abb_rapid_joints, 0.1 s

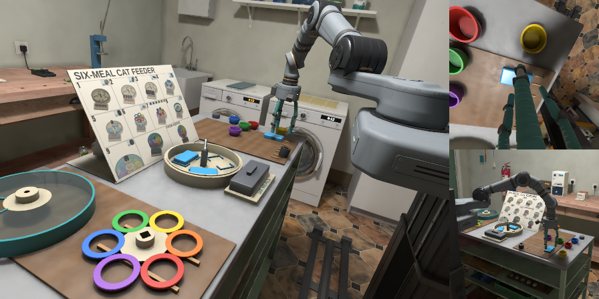R joints 31 31 61 78 -13 48 -43, 410 -476 60, -1 -1 -100, -50 -87 1, 76. Torso joints 879. Base. Camera 212 685 409, 33 -86 -39, -90 -41 13
MoveAbsJ [30.6,30.6,60.8,77.6,-13.4,48.2,-43.2], vmax, fine, tool0;
g_MoveTo 75.8;
Set_torso [878.9];
Set_base [0.0,0.0,0.0];

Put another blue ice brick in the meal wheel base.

MoveAbsJ [30.7,30.6,61.5,77.6,-12.6,47.5,-44.0], vmax, fine, tool0;
Set_base [0.0,-0.2,0.0];
